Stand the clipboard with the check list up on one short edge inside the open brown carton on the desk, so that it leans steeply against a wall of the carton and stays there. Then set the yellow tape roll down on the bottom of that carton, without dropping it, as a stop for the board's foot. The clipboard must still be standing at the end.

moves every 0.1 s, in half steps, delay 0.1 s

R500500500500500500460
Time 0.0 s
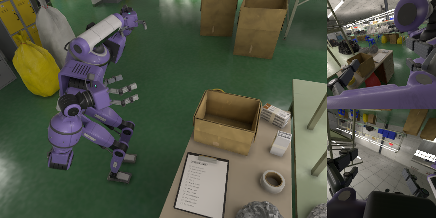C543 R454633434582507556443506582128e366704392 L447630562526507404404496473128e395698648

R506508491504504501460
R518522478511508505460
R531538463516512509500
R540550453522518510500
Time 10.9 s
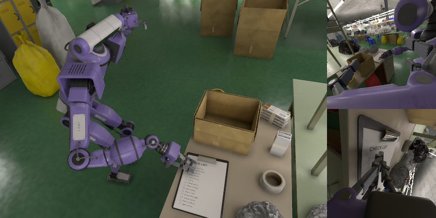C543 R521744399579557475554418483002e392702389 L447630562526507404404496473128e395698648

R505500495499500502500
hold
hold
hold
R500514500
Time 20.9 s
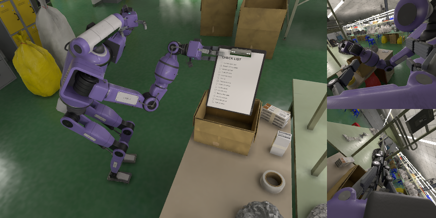C543 R562643497592500460470435430004e463708487 L447630562526507404404496473128e395698648

R499564498526502486500
R498570499529500485500e462542504
R497572497531500485500e460540502
R497572497531500485500e459538506
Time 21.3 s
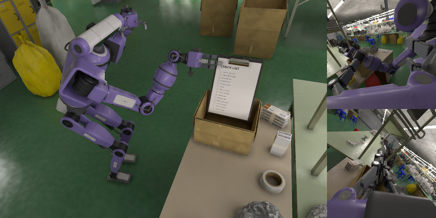C543 R562657496592499460464454419004e455717489 L447630562526507404404496473128e395698648

R499570498528500487500e459534506
R500570500523502490500e464530505
R499564504517502492500e468524502
R501550504510500494500
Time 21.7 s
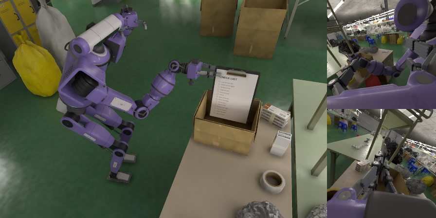C543 R562675496591500459460480411004e445726490 L447630562526507404404496473128e395698648

R501536502
R499526502
R499518502
hold
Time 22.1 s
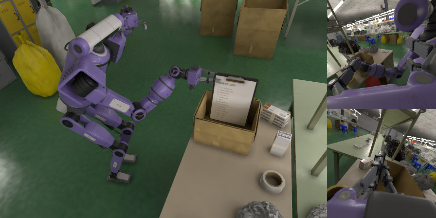C543 R562683497592500460460483410004e442728490 L447630562526507404404496473128e395698648

R500504500
hold
hold
R500500500
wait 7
R500500500500500500536
hold
hold
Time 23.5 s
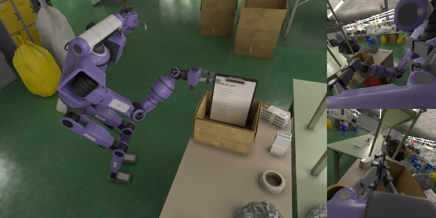C543 R562684497592500460460483410004e442728490 L447630562526507404404496473128e395698648

hold
hold
hold
hold
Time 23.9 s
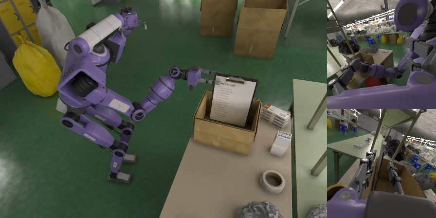C543 R562684497592500460460483410042e442728490 L447630562526507404404496473128e395698648

hold
R495500503
R477498510
R452496516
R429492516
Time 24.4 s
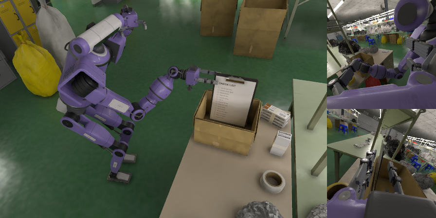C543 R557683499592500460461482410042e438730491 L447630562526507404404496473128e395698648

R423492502
R440494461
R465496431e475524460
R485498446 Le516510496
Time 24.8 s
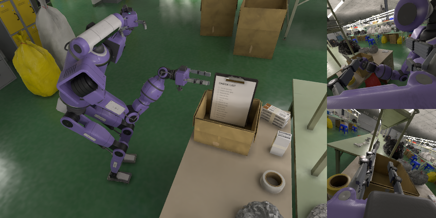C543 R544682494592500460461483410042e430735491 L447630562526507404404496473128e395698648

Le533518492
Le538520489
R497500487 L510504501502500501460
R488500445 L530516498506502502460
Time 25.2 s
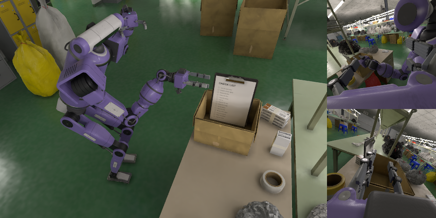C543 R543682489592500460460483410042e429737486 L448631562526507404404496473128e402701646

R481500410 L553530496512504503460
R479498399e485518434 L572542492518506503500
R481498400e486514430 L586552490520506503500e530456520
R479498399e483510431 L588558482522506504460
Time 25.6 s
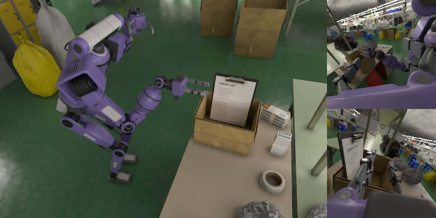C543 R539681471592500460461482410042e426740477 L460638561522517404403497478110e406697648

R477498401e479508430 L585560477524504504460
R479498401e477504430 L585560475524504504460e553448512
R479498401e476502427 L588560474524504504460e562446506
R481498402e474500427 L588558474524504504471
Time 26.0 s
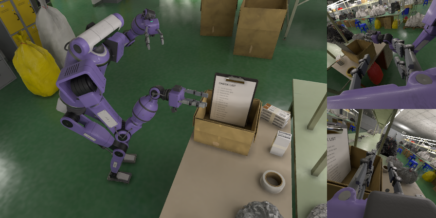C543 R534681448592500460461483410042e422742461 L479651556515533407402497483062e416686652

R479500399e472496426 L588558474524504504500
R477498399e468492425 L588556474524504504500
R479498407e469490432 L585552475522502504500
R484498427e475490448 L574546480520500501500
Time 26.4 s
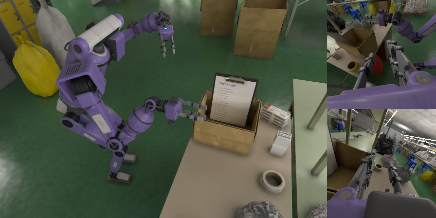C543 R530681426592500460461483410042e415741444 L499664550509549414401496487042e431669652

R488498443e478490459 L562540484518500501500
R490500454e482492466 L558536484516502502500
R493500465e485494477 L557534486514500502500
R496500476e490496485 L556532486515500500500
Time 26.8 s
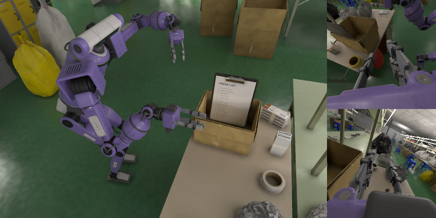C543 R527680414592500460460483410042e410738433 L512673546506561421401495488042e443653648

R496500482e493496488 L554534485515500500500
R497500487e496498493 L565544480518500501500
R499500496e499498498 L579554476522500502500
R502502501502500501500 L584560473524502502500
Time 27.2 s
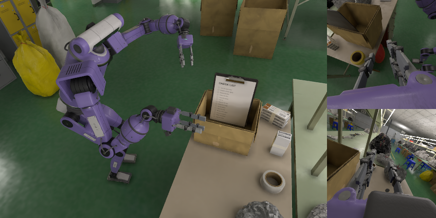C543 R526680411592500460460483410042e408738430 L526682542505570429401496489042e458659640

L586562473527502501500
L585562475527500499500
L583562477527498499500
L582566479528498497500
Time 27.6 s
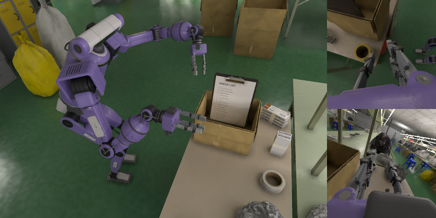C543 R526680411591500460460483410042e408737431 L545696537503583444401496490042e476666622

L580568478528498497500
L561570475521498497500
L538570473514498495500
L518558478
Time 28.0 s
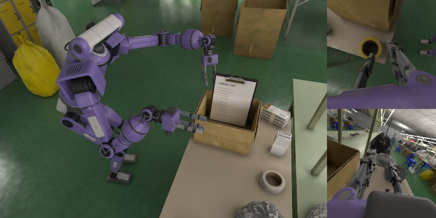C543 R527680411592500460460483410042e408738431 L560712532503592460401499489042e488668603

L507542483
L502524492
hold
L499500498500500500500
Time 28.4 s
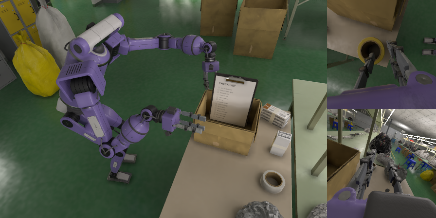C543 R526680411592500460460483410042e408738431 L562719529505592461401500488042e489672599

hold
L501502498
R500500500 L502516494
L502532486
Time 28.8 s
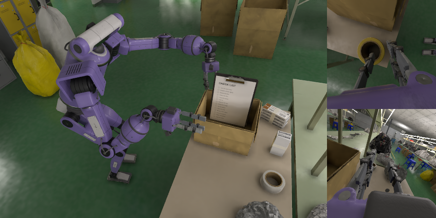C543 R526680411592500460460483410042e408738430 L562720528505592461401500488042e489672599

L501544482
L503544480
L503538482
L502528486
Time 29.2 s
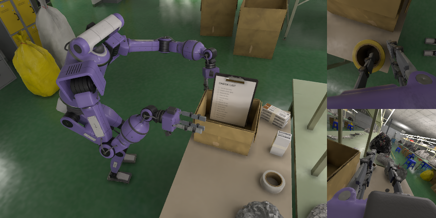C543 R526680411592500460460483410042e408738431 L562730524504592461401500489042e489676595

L500516494
hold
hold
L502500501500500500460
L502500501500500500460
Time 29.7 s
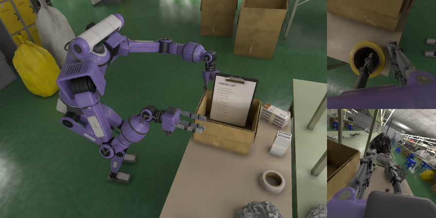C543 R526680411592500460460483410042e408737430 L562732523505592461401500488042e489677594

L500500500500500500460
hold
L500500500500500500467
hold
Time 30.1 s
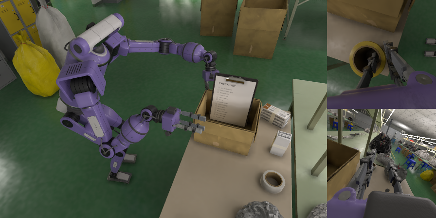C543 R526680411592500460460483410042e408737430 L562732523505592461401500488018e489677594

hold
hold
L500476500
L498448499
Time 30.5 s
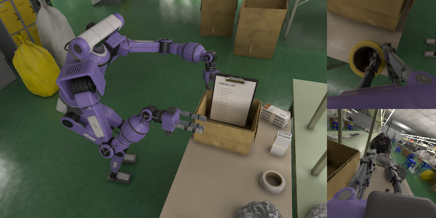C543 R526680411592500460460483410042e408737430 L562732523504592461401500488017e490677594

L487424501500496500500
L473414501500490500500
L462408504500486500500
L454408502500486500500
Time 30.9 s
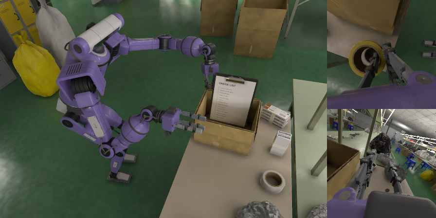C543 R526680411592500460460483410042e408737430 L559717523506592462401500484017e489671598

L452410500499484502500
L452412495499482502500
L447418482499478502500
L445424467500472500500
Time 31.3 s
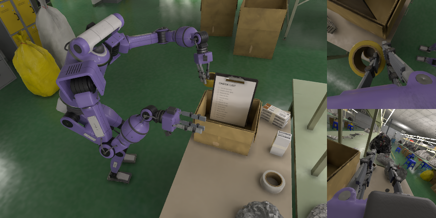C543 R526680411592500460460483410042e408738430 L547695523512592463405501470017e487661607

L446440446500468500500
L451456429499468502500
L456476416498466501500
L460488409498466499500
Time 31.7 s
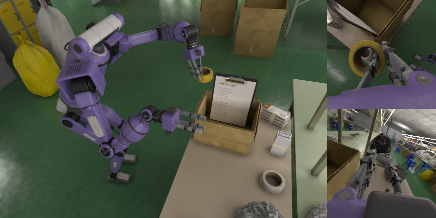C543 R526680411592500460460483410042e408738431 L537684512520592467413500450017e489657603

L466496404500466500500
L474498404500466500500
L489500402498468499500
L507502403498468499500
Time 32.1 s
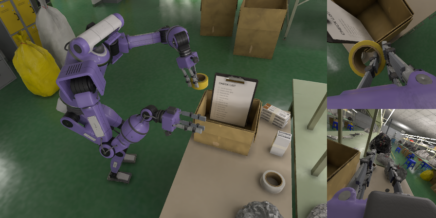C543 R526680411591500460460483410042e408738431 L530682491528592473429500429017e495655585

L531504407500470500500
L551504416501474498500
L569504429499480498500
L578504440499484498500
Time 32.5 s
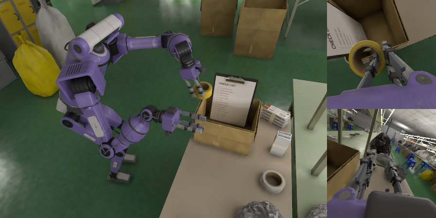C543 R526680411591500460460483410042e408738431 L537683468533592481449500414017e498651556

L578502448499486498500
L568502454499488498500
L552502466499490498500
L537502479499494498500
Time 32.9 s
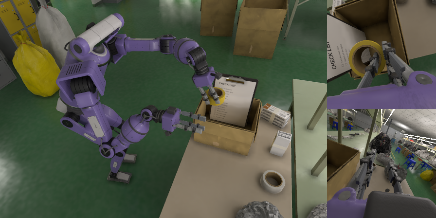C543 R526680411591500460460483410042e408738431 L551684458534593484457500410017e496649542

L521500491499498498500
hold
hold
hold
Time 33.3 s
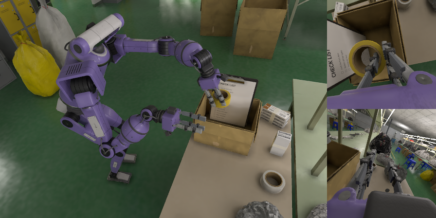C543 R526680411592500460460483410042e408738430 L556684455536592484460500408017e494647536

L508522500
L518548501
L526572503
L532584502
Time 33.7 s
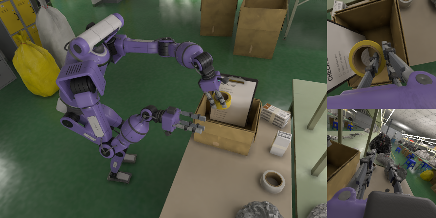C543 R526680411592500460460483410042e408738430 L558690455536592484460500408017e494650536

L532594502
L531594502
L526592503
L522590502
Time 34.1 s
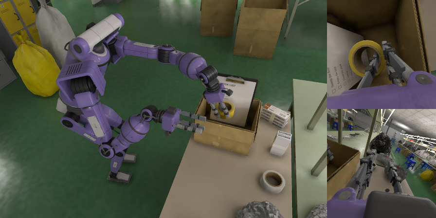C543 R526680411592500460460483410042e408738430 L565710456535592484460500408017e493659532

L515586500
L508582500
L504574499
L500564500
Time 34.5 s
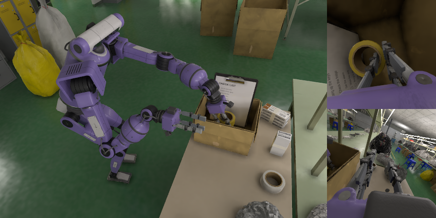C543 R526680411592500460460483410042e408737430 L569729456536592484460500408017e490668527

L500546500
L500530500
L499520502
L499518502
